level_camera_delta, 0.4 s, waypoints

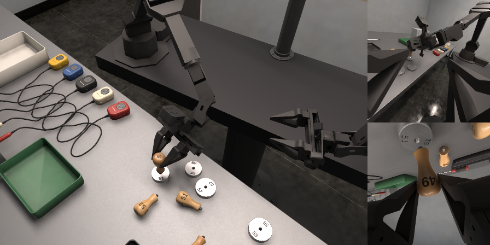R -70 672 438, -63 55 -55, 65 0 -76, 32. L 219 581 466, -98 0 20, 20 -1 98, 66. Camera 756, 0 76 65, 100 1 0

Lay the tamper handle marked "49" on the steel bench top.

R500494500500500500490 L499500500500500500500
